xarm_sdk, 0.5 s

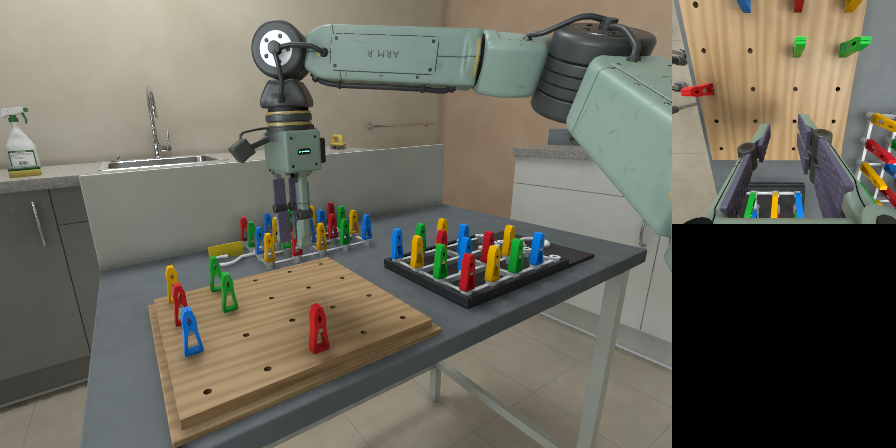R 668 224 126, 0 -1 -100, 92 39 0, 33. Camera 146 228 281, 96 -11 -27, -13 -99 -4
arm.set_servo_cartesian([667.9, 224.5, 125.8, -179.8, 0.3, 112.8])
arm.set_gripper_position(237)

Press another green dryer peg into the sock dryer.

arm.set_servo_cartesian([645.8, 325.5, 114.4, -180.0, 0.0, 112.8])
